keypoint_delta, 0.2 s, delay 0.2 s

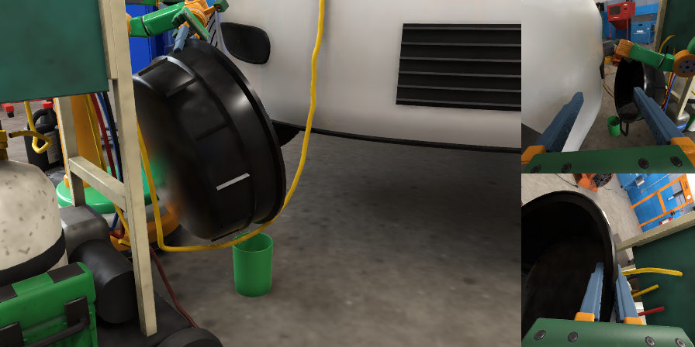R -164 83 969, -4 39 -92, -59 -76 -29, 14. L -227 4 1452, 47 18 -87, -88 -1 -47, 80. Camera 720, 0 34 94, 100 0 0

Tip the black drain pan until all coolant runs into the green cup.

R500499501492488495508509503 L500500500499500500499500500
